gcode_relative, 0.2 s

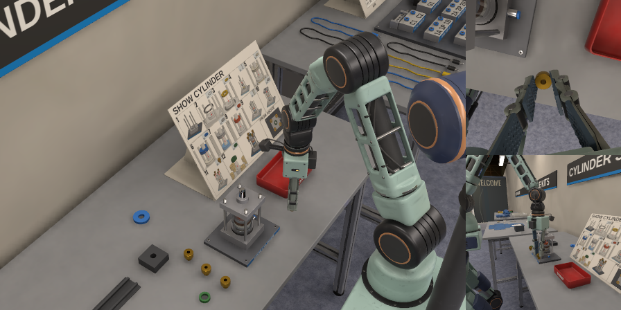R 371 -183 92, -1 0 -100, 44 -90 0, 24. Camera -104 858 1289, 40 -62 -67, -85 -53 -1

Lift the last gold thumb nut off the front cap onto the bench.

G91 G1 X-7.2 Y-5.0 Z-29.0 A-0.1 B-0.2 C-19.4 S15.6
